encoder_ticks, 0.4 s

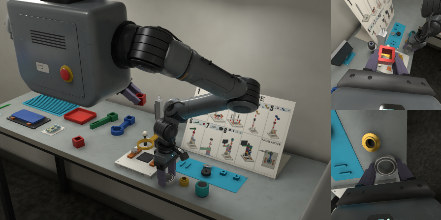R joints 54 35 -108 110 -61 -41 69, 251 -144 14, 0 0 -100, -100 -1 0, 59. L joints 77 61 -112 124 -16 -2 -119, 391 80 235, 20 -76 -62, -97 -25 0, 40. Torso joints 512. Base. Camera -789 -844 914, 74 50 -44, 55 -83 -2
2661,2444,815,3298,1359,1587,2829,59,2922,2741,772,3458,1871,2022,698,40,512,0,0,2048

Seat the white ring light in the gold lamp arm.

2661,2444,815,3298,1359,1587,2829,49,3008,2615,838,3373,1756,2155,751,29,511,0,0,2048
